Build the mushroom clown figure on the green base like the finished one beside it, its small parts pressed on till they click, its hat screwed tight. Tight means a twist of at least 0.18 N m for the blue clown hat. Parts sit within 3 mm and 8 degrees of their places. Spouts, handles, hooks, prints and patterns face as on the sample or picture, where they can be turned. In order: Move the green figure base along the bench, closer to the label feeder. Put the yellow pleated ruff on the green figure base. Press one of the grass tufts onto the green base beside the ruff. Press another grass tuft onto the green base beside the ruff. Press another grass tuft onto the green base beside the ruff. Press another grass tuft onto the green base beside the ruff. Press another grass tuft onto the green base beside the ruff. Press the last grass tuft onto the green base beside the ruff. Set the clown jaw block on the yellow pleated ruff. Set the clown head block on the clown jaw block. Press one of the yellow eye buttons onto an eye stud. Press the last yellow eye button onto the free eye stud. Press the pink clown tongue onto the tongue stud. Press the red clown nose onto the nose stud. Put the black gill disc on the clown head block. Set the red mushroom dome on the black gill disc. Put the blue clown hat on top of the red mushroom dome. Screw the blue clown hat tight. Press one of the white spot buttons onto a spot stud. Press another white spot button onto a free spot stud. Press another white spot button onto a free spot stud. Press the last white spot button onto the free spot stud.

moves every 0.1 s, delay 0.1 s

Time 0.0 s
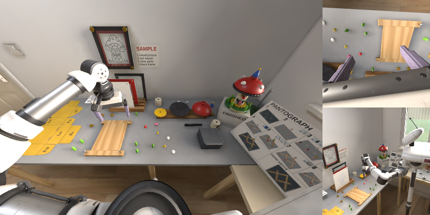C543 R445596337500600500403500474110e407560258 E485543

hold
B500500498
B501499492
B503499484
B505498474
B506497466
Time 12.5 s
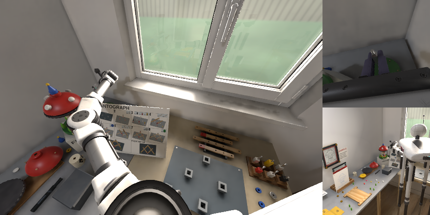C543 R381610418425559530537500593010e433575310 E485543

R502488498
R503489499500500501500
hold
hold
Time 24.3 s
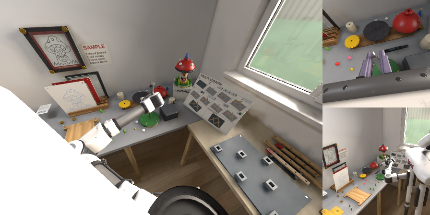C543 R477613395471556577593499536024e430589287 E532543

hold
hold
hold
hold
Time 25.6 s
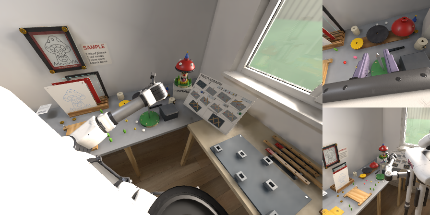C543 R480595387471557577593500536035e429579286 E532543

R500496499
hold
hold
B501500502
B502499509
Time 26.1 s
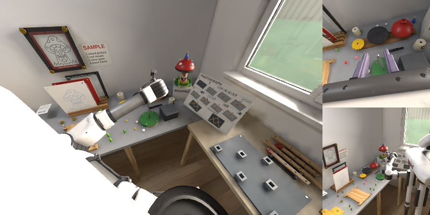C543 R480592387471557577593500536035e429577286 E532543

B503499519
B505498530
B507498539
B509498549
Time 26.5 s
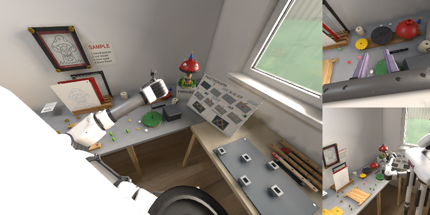C543 R480592387470557577593500536035e429577286 E532543

B510497557
B511497565
B512496572
B513497577
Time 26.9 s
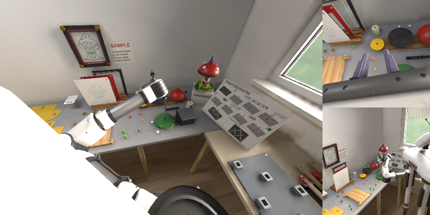C543 R480592387471557577593500536035e429577286 E532543

B514496581
B515496584
B515496586
B515496585
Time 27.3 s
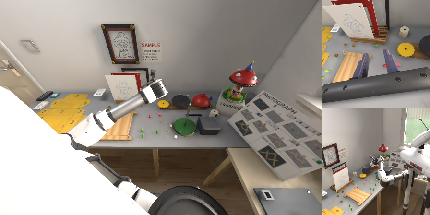C543 R480592387471557577593500536035e429577286 E532543

B515496584
B514496581
B514497577
B513497572
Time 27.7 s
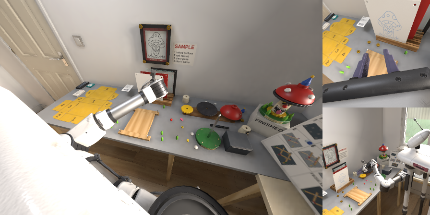C543 R480592387471557577593500536035e427577285 E532543

B512497566
B510497559
B508497550
B507498541
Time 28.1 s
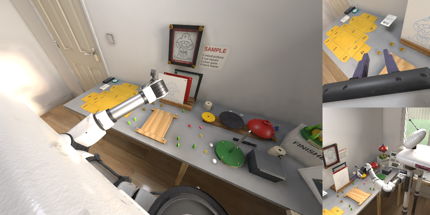C543 R480592387471557577593500536035e429577286 E532543

B505498530
B504499520
B502499510
hold
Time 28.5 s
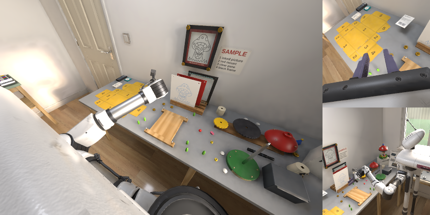C543 R480592387471557577593500536035e429577286 E532543

hold
hold
hold
E499500
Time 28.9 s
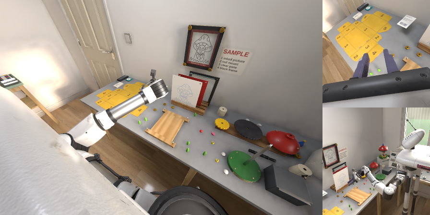C543 R480592387471557577593500536035e429577286 E532543

E486500
E459500
E424500
E391500
E370500
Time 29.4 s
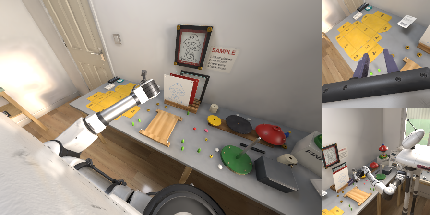C543 R462592383462557573588500547035e422577277 E525543

E366500
E379500
E409500
hold
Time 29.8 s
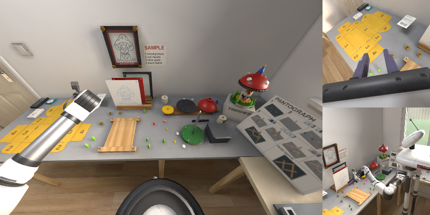C543 R390592344431557544553500585035e408577233 E495543

hold
hold
hold
hold
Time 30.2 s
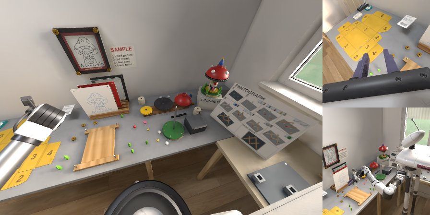C543 R370592322424557530537500593035e409577216 E484543

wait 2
R501500502500504500540
R503501504500508500540
R507503508499513500540
R512504513499517500540
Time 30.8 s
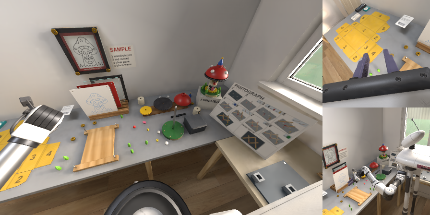C543 R370592323425557534541500591035e409578214 E484543

R517506518499519500540
R521508522499520500540
R525510526499520500535
R527510528499520500500
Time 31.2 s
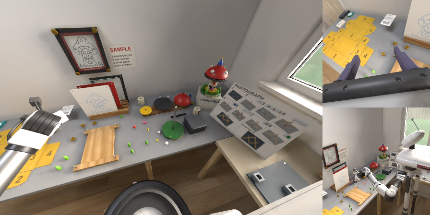C543 R377594329435558550562501578089e410581212 E484543

R529511530499520500500
R530512530499520499500e497504507
R532513531499521499500
R533513532499520500500
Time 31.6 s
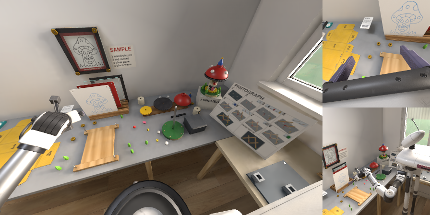C543 R388599340451558565581502559110e410584214 E484543

R534514533499520500500
R535514533499520500500
R535514533499521500500
R536514533499521500500
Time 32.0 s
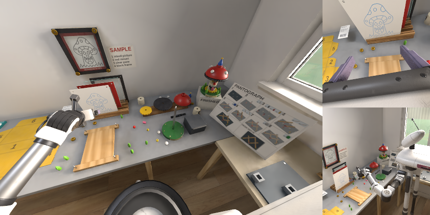C543 R400604352468559574593503537110e408586221 E484543

R536515533499520499500e494501525
R537515533499520499500e494501527
R537516532499520500500e495501529
R537515532499520500500
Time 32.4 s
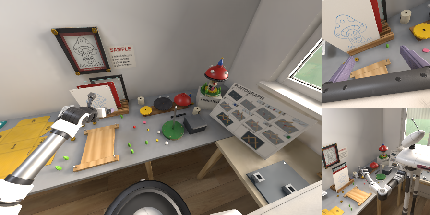C543 R416610366493561579600503506110e405586231 E484543

R537516532499520500500
R537517532499520500500
R537517531500520500500
R536517530499520500500
